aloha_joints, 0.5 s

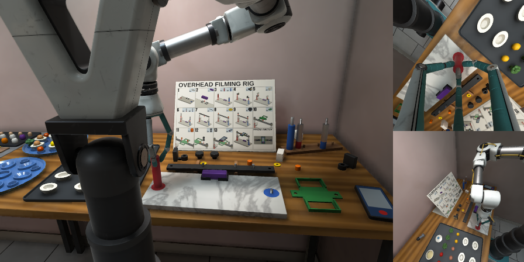R joints 84 21 -110 120 -107 74 -89, 281 10 909, 0 0 -100, 98 21 0, 21, tips 0 -18 199, 14 9 200, -13 9 199. Torso joints 473. Base. Camera -368 -224 1253, 92 15 -35, 14 -99 -5
[1.458, 0.360, -1.924, 2.092, -1.873, 1.296, -1.559, 0.12, 0.000, -0.018, 0.199, 0.014, 0.009, 0.200, -0.013, 0.009, 0.199, 0.473, 0.000, 0.000, 0.000]

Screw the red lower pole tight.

[1.323, 0.400, -1.787, 2.096, -1.939, 1.433, -0.421, 0.03, 0.000, -0.003, 0.194, -0.001, -0.002, 0.194, 0.002, -0.003, 0.193, 0.473, 0.000, 0.000, 0.000]
